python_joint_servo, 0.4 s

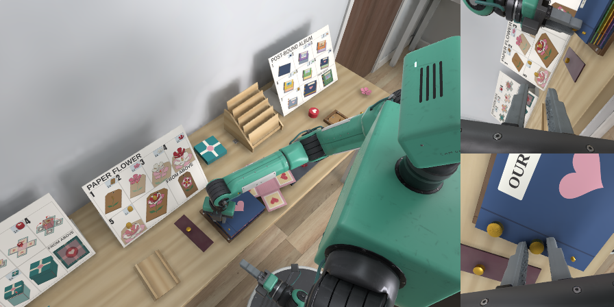R joints 29 15 -64 81 -148 83 128, 486 -43 860, 0 -1 -100, -96 -29 0, 25. L joints -19 24 -57 93 68 57 41, 317 85 919, 99 -16 -3, -5 -15 -99, 23. Torso joints 910. Base. Camera 192 444 2068, 27 -52 -81, -88 -48 1
right.servo_j([0.502, 0.259, -1.109, 1.408, -2.582, 1.450, 2.241])
right.gripper.move(0.025)
left.servo_j([-0.328, 0.426, -0.993, 1.617, 1.194, 0.988, 0.718])
left.gripper.move(0.023)
torso.move(0.910)
base.move(0.000, 0.000, 0.000)

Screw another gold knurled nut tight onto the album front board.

right.servo_j([0.587, 0.293, -1.243, 1.407, -2.492, 1.394, 1.776])
right.gripper.move(0.024)
